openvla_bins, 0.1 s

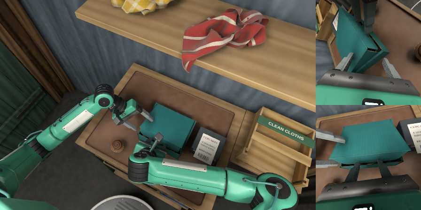R -3 157 816, 26 -17 95, 91 36 -18, 52. L -67 78 861, 63 54 56, -78 46 42, 85. Base. Camera 901, 1 -47 -88

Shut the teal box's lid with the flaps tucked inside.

127 130 126 128 128 128 121 127 130 131 128 128 128 196 128 128 128
